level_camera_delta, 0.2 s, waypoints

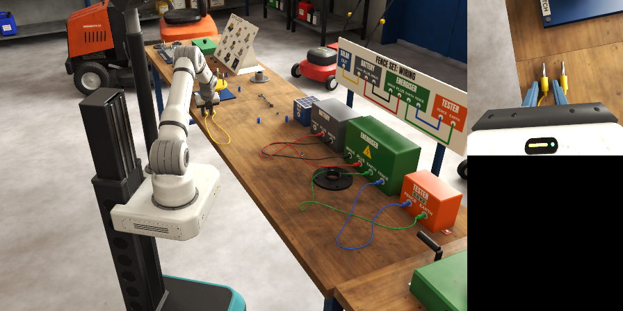R -177 936 1930, -12 91 40, 96 0 28, 28. Base. Camera 1801, -2 53 85, 100 5 0

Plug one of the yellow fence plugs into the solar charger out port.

R500500500500500500472 B500500500
